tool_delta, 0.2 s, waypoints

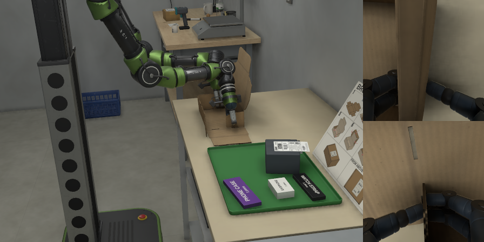R 175 759 1782, 11 99 2, -4 -1 100, 0, tips 0 -5 124, 12 10 129, -12 9 129. L 134 760 2016, 8 99 -15, -9 15 98, 6, tips 0 11 128, 12 -12 130, -12 -13 129. Base. Camera 1589, -2 38 93, 100 5 0

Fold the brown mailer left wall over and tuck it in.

R504499516501501499500t500510495i500488495m500489495 L498500505502500501506t500503500i500496500m500496500 B500500500
